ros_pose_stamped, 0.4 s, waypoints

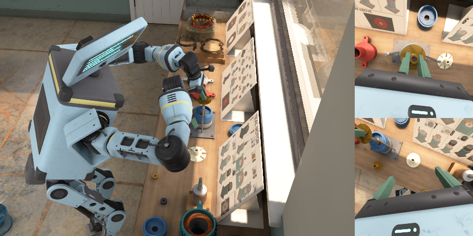R 447 -204 285, 33 5 -94, 12 -99 -1, 107. L 614 -4 195, 33 -20 -92, -52 -85 -1, 20. Base. Camera -12 -1265 1360, 26 68 -68, 93 -36 0
right_pose: {position: {x: 0.4465, y: -0.2043, z: 0.2852}, orientation: {x: -0.984, y: -0.060, z: -0.167, w: 0.016}}
right_gripper: {position: 0.1065}
left_pose: {position: {x: 0.6143, y: -0.0035, z: 0.1945}, orientation: {x: 0.944, y: -0.266, z: 0.190, w: 0.050}}
left_gripper: {position: 0.0201}
base: {forward: 0.0000, left: 0.0000, turn_left: 0.000}

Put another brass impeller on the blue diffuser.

right_pose: {position: {x: 0.4464, y: -0.2044, z: 0.2852}, orientation: {x: -0.984, y: -0.060, z: -0.167, w: 0.016}}
left_pose: {position: {x: 0.6135, y: -0.0044, z: 0.1722}, orientation: {x: 0.943, y: -0.267, z: 0.190, w: 0.050}}
left_gripper: {position: 0.0004}
